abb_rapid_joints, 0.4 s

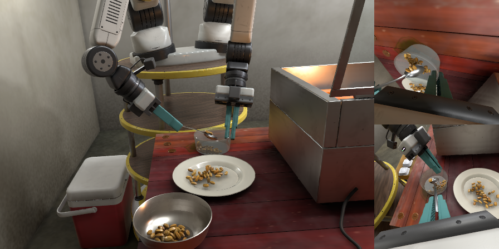R joints 4 53 -32 110 63 65 12, 512 -196 98, 0 68 -74, 100 0 0, 10. L joints -16 54 -3 131 -14 -35 -1, 536 -41 44, 44 -35 -83, 49 86 -11, 5. Camera 1266 -424 392, -88 31 -35, 35 94 -6
T_ROB_R: MoveAbsJ [3.9,52.7,-31.9,109.6,62.6,65.2,11.7], vmax, fine, tool0;
T_ROB_R: g_MoveTo 9.8;
T_ROB_L: MoveAbsJ [-16.3,53.7,-3.2,131.2,-14.4,-34.7,-1.0], vmax, fine, tool0;
T_ROB_L: g_MoveTo 5.1;

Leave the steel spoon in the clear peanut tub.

T_ROB_R: MoveAbsJ [7.7,57.6,-28.2,107.3,65.0,67.3,8.7], vmax, fine, tool0;
T_ROB_R: g_MoveTo 0.0;
T_ROB_L: MoveAbsJ [-16.3,53.6,-3.2,131.2,-14.4,-34.6,-1.0], vmax, fine, tool0;
T_ROB_L: g_MoveTo 6.0;
